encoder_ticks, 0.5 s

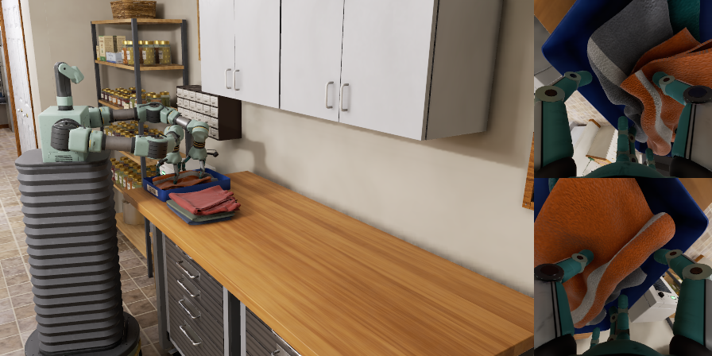R joints 81 4 -86 82 -119 93 118, 471 119 73, -10 27 -96, -35 89 29, 96, tips 0 -55 147, 49 28 146, -49 28 146. L joints 95 12 -114 58 -115 107 -58, 601 171 75, -11 27 -96, 37 -88 -29, 96, tips 0 55 147, 49 -28 147, -49 -28 147. Torso joints 480. Base. Camera 420 -2354 765, 21 94 -28, 98 -21 1
2964,2090,1071,2983,696,3111,3389,96,0,-55,147,49,28,146,-49,28,146,3131,2187,748,2711,743,3271,1388,96,0,55,147,49,-28,147,-49,-28,147,480,0,0,2048

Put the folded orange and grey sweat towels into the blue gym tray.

2973,2069,1060,2973,688,3120,3400,95,0,-55,146,49,28,146,-49,28,146,3131,2213,761,2745,743,3254,1406,95,0,55,146,49,-29,147,-49,-29,147,480,0,0,2048
